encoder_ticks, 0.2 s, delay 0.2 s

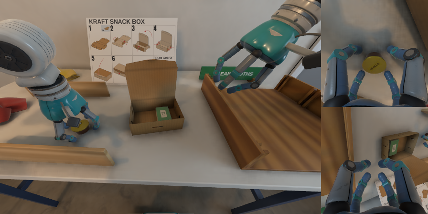R joints 42 51 -38 119 77 -82 14, 404 -162 941, 8 44 -90, 64 67 38, 26, tips 0 -20 124, 20 0 123, 0 20 123, -20 0 123. L joints 43 51 -61 119 54 -93 72, 370 240 818, 9 10 -99, -100 -2 -9, 66, tips 0 41 123, 40 0 123, 0 -39 123, -40 0 123. Torso joints 466. Base. Head 0 40. Camera 161 0 1068, 76 0 -64, 0 -100 0
2526,2628,1621,3406,2927,1111,2204,26,0,-20,124,20,0,123,0,20,123,-20,0,123,2537,2628,1355,3400,2658,991,2865,66,0,41,123,40,0,123,0,-39,123,-40,0,123,466,0,0,2048,2048,2504

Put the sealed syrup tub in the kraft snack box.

2526,2629,1621,3406,2927,1111,2204,27,0,-20,124,19,0,123,0,19,122,-19,0,123,2535,2627,1354,3399,2654,994,2865,51,0,30,123,28,0,124,0,-27,123,-28,0,123,466,0,0,2048,2048,2504
